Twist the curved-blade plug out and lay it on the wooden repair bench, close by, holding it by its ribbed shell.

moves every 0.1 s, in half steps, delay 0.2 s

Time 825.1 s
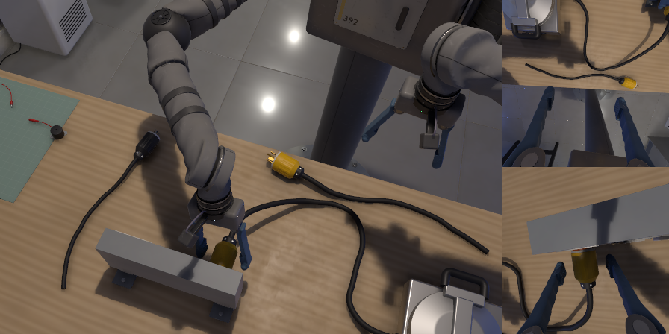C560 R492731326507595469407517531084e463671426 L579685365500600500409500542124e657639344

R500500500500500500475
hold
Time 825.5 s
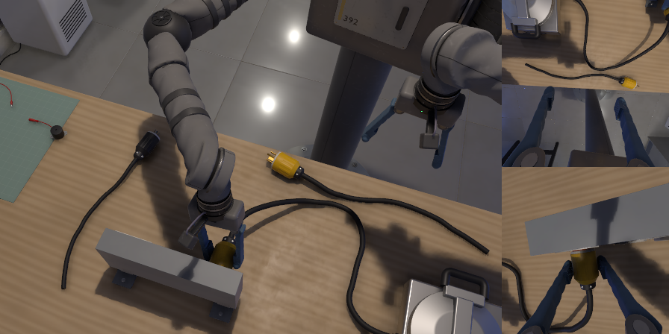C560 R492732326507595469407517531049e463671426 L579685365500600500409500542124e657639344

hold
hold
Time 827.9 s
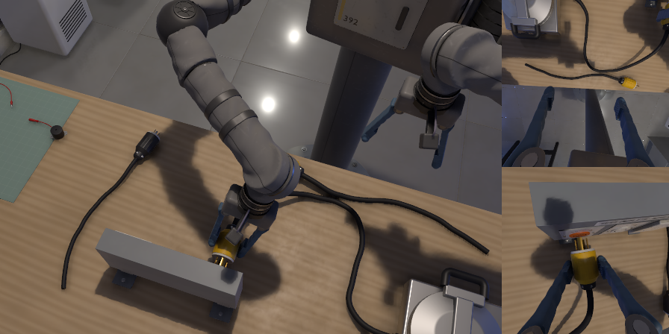C560 R494732334469593481408476531049e473656417 L579685365500600500410500543124e657639344

R466554520488528474500
R465554516488528474500
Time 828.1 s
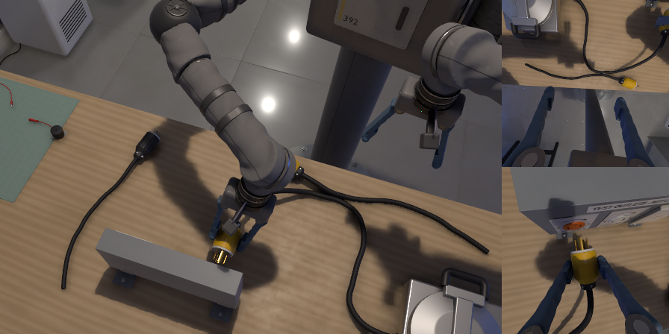C560 R493736339473594480410482539048e466660422 L579685365500600500409500542124e657639344

R472544511491522479500e467554541
R481534508493516486500
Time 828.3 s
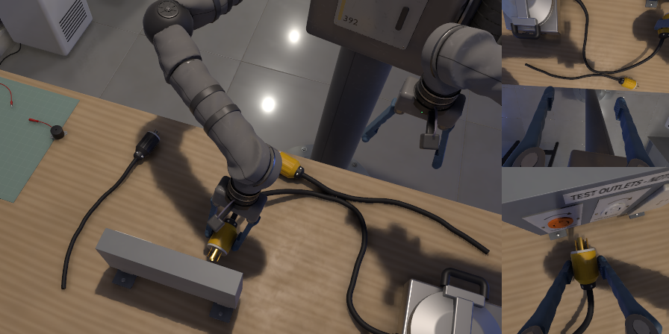C560 R490741340479596479412491547048e462665427 L579685365500600500409500542124e657639344

R491526504
R498522501
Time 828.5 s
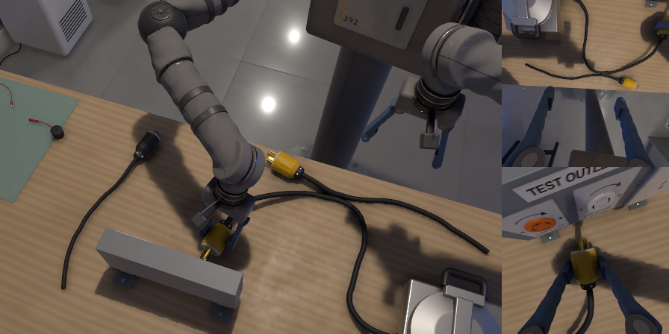C560 R487745341484596478415498553048e460670430 L579685365500600500409500542124e657639344

R500514500
hold
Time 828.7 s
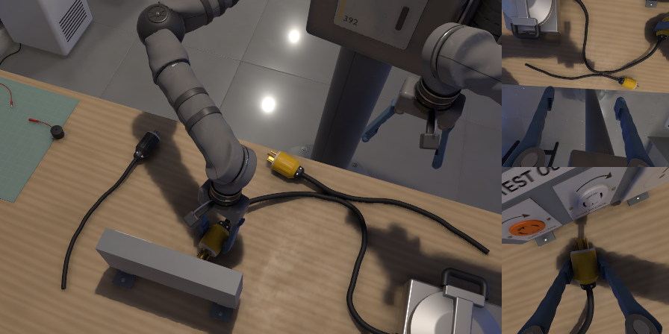C560 R486747342485596477417500555048e460671430 L579685365500600500409500542124e657639344

hold
R501504502500500500539
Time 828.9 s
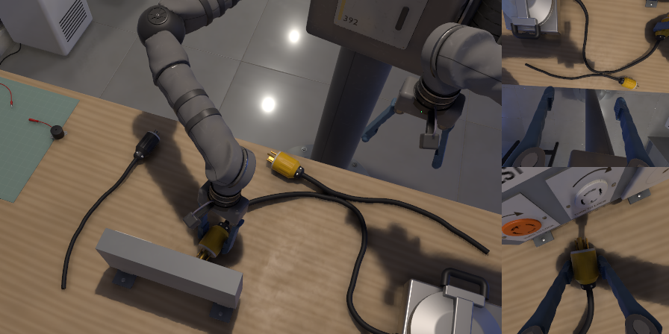C560 R486748341485596477417500555048e460672430 L579685365500600500409500542124e657639344

hold
hold
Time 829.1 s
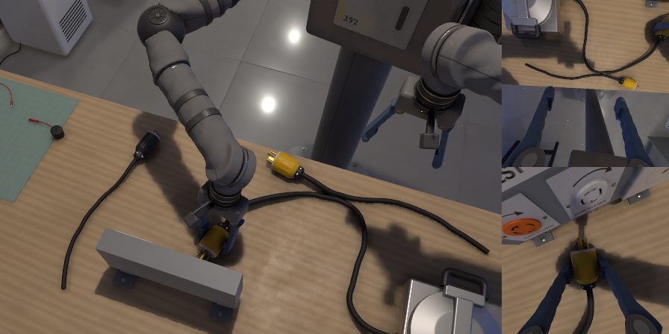C560 R486748341485596477417500555048e460672430 L579685365500600500409500542124e657639344

hold
R500502500
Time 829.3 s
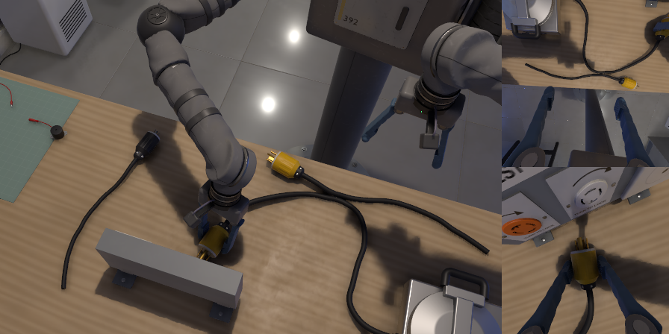C560 R486748342485596476417500555050e460672431 L579685365500600500409500542124e657639344

hold
R501488502
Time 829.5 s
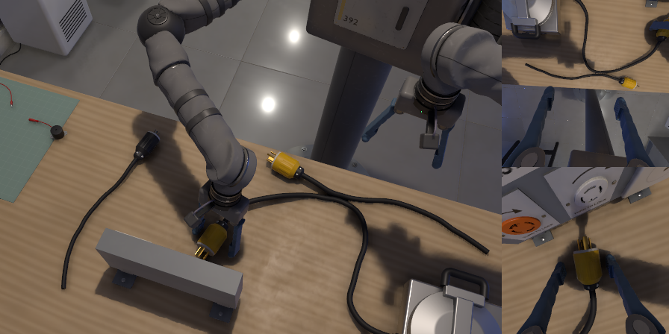C560 R487748342485596477417500555088e460672431 L579685365500600500409500542124e657639344

R506466510
R511436520
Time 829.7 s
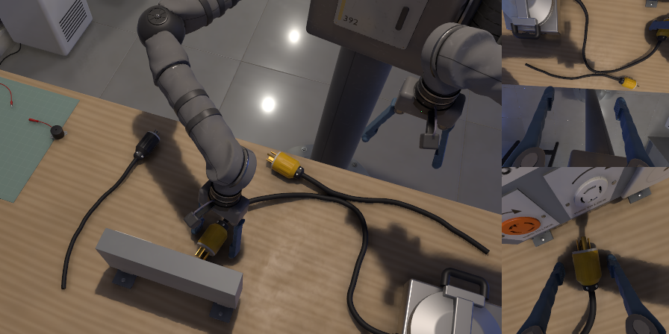C560 R487748342485596477417500555088e460672431 L579685365500600500409500542124e657639344

R515410529
R520394534
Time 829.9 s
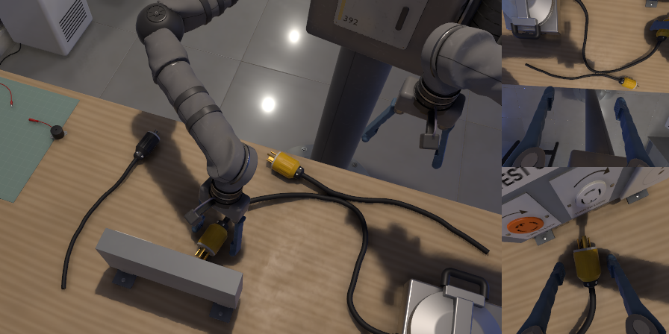C560 R487745343485596477417500555088e459671431 L579685365500600500409500542124e657639344

R522388535
R519402532
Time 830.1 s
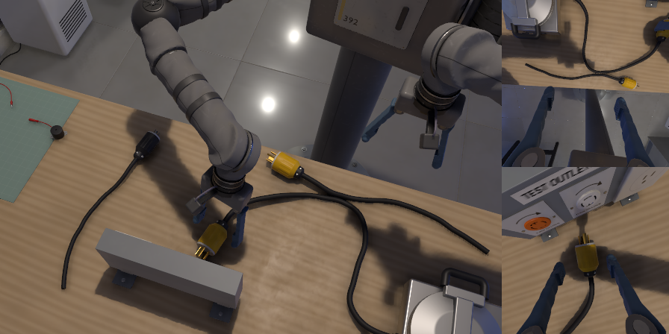C560 R489734346485596476417500555088e457663433 L579685365500600500409500542124e657639344

R514424524
R508452517e498476506
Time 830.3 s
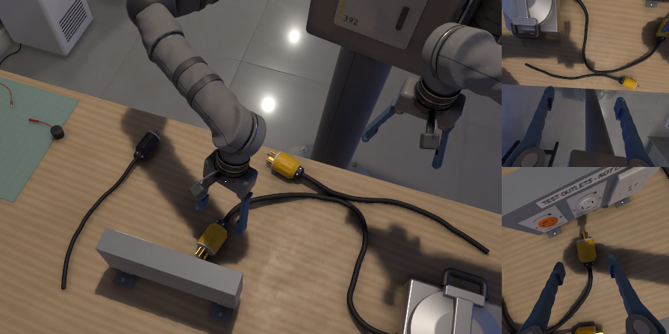C560 R491725349485596476417500555088e456657435 L579685365500600500409500542124e657639344

hold
R501492502
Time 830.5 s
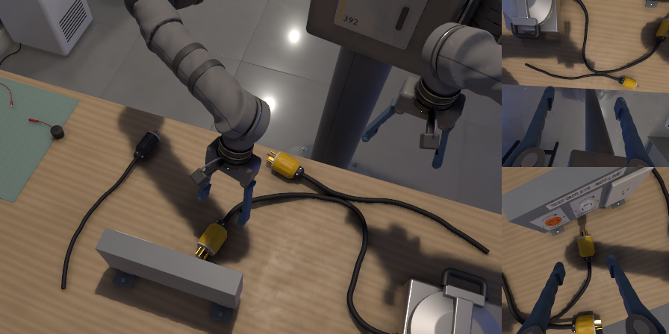C560 R492720351485596476417500555088e456655435 L579685365500600500409500542124e657639344

hold
hold
